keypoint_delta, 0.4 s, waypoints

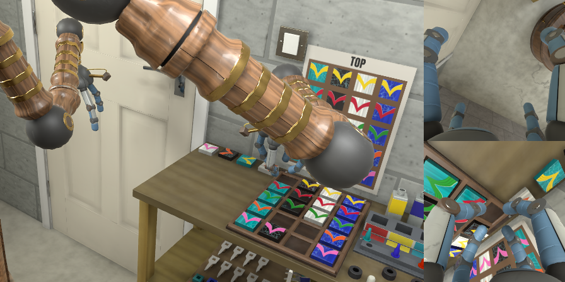R 258 589 1086, 15 96 22, 51 -27 82, 48, tips 0 -34 179, 34 0 179, 0 34 179, -34 0 179. L -407 607 1335, 0 100 0, 79 0 -62, 195, tips 0 110 179, 110 0 179, 0 -110 179, -110 0 179. Base. Camera 1461, 4 44 90, 100 -10 0

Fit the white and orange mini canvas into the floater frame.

R470540558512497521506490511t500500500i500500500m500500500r500500500 L500500500499500501499501501 B500500500
